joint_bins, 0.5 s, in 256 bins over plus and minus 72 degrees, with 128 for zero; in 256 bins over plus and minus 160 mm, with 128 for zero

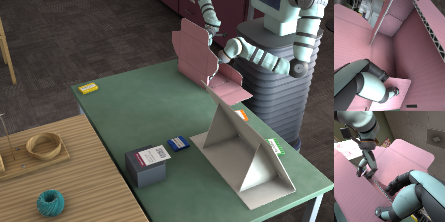R joints 24 59 -70 123 108 35 -75, 363 -90 876, 46 51 -73, 60 43 68, 36, tips 13 17 104, 17 64 105, 4 66 105. L joints 21 23 -36 111 34 -79 14, 452 85 841, 32 21 -93, -63 77 -5, 0, tips 14 -34 104, 17 -44 105, 4 -43 104. Torso joints 290. Base. Camera 1421 1503 1901, -37 -71 -59, -88 47 0

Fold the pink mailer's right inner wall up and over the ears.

122 114 130 132 136 174 90 108 128 125 128 128 128 128 128 128 128 129 127 129 125 126 129 129 0 127 128 128 128 129 128 128 127 128 128 128 128 128
